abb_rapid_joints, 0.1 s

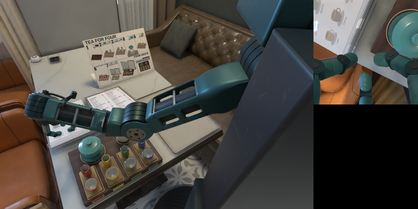R joints -95 49 58 -42 -79 -123, 124 602 174, 14 10 -98, -81 -56 -17, 27, tips 0 -22 152, 19 11 152, -19 11 153. Torso joints 660. Base. Camera -265 192 726, 72 8 -69, 13 -99 2
MoveAbsJ [-94.6,48.9,57.9,-42.2,-79.4,-122.8], vmax, fine, tool0;
g_MoveTo 27.4;
Set_thumb [0.0,-22.2,152.4];
Set_index [18.9,10.9,152.2];
Set_middle [-19.1,11.0,152.6];
Set_torso [659.9];
Set_base [0.0,0.0,0.0];

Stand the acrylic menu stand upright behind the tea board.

MoveAbsJ [-94.0,48.8,58.0,-41.6,-79.1,-123.2], vmax, fine, tool0;
g_MoveTo 27.9;
Set_thumb [0.0,-22.5,152.6];
Set_index [19.5,10.7,153.1];
Set_middle [-19.7,10.8,152.8];
Set_base [32.2,0.4,1.7];
